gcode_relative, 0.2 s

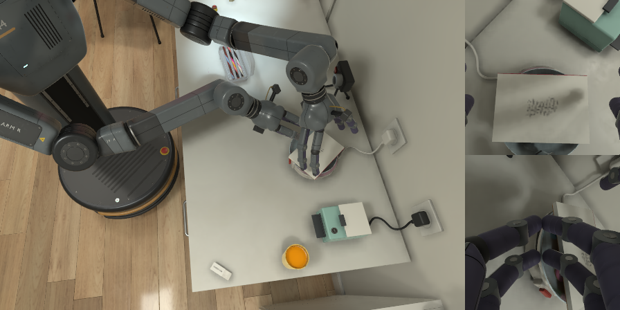R 736 356 827, 67 46 -58, 72 -20 67, 0, tips 22 -9 175, 22 8 175, -22 8 176, -22 -12 176. L 850 327 887, 56 -7 -82, -12 -99 0, 151, tips 22 92 173, 22 -92 173, -22 -92 173, -22 92 173. Camera 849 -149 1664, -24 33 -91, 79 61 1

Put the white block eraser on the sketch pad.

T1 G91 G1 X-1.3 Y0.5 Z2.6
T1 M100 (thumb) 0.0 -2.3 0.6
T1 M100 (index) 0.0 2.2 -0.1
T1 M100 (middle) 0.0 2.9 0.5
T1 M100 (ring) 0.0 -2.4 0.5
T2 G91 G1 X-4.9 Y5.2 Z20.7 A0.0 B0.1 C0.5 S151.3
